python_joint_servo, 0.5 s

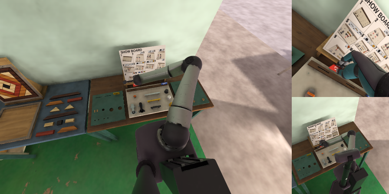R joints 31 77 60 104 48 -52 -84, 594 114 991, 5 0 -100, 100 0 5, 0, tips 15 41 124, 25 53 126, 6 54 125, -10 42 56, -22 42 51. Torso joints 883. Base. Head -12 60. Camera 8 140 1752, 49 -10 -87, -20 -98 0
arm.servo_j([0.538, 1.342, 1.044, 1.807, 0.841, -0.905, -1.464])
arm.gripper.move(0.000)
arm.move_thumb(0.015, 0.041, 0.124)
arm.move_index(0.025, 0.053, 0.126)
arm.move_middle(0.006, 0.054, 0.125)
arm.move_ring(-0.010, 0.042, 0.056)
arm.move_little(-0.022, 0.042, 0.051)
torso.move(0.883)
base.move(0.000, 0.000, 0.000)
head.move(-0.201, 1.049)

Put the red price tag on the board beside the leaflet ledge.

arm.servo_j([0.803, 1.351, 0.953, 1.817, 0.718, -0.685, -1.550])
arm.move_thumb(0.018, 0.061, 0.116)
arm.move_index(0.021, 0.042, 0.121)
arm.move_middle(0.005, 0.045, 0.120)
arm.move_ring(-0.011, 0.042, 0.056)
arm.move_little(-0.021, 0.041, 0.051)
